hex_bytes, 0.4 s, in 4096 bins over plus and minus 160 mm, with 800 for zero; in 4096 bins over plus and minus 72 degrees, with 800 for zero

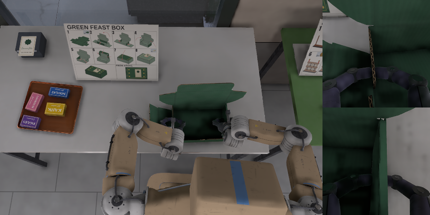R 315 1276 406, 8 79 61, 99 -12 3, 5, tips 0 -13 129, 0 9 131. L 69 1264 404, 10 61 78, 99 -7 -8, 0, tips 0 3 129, 0 -13 129. Base. Camera 1297, 1 94 34, 100 -1 0

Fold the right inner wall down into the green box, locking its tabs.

7DE7FF82B809812804FFF8007F37FC80080D8027FF7FC7FE800800800FF3800800800800800800800800800
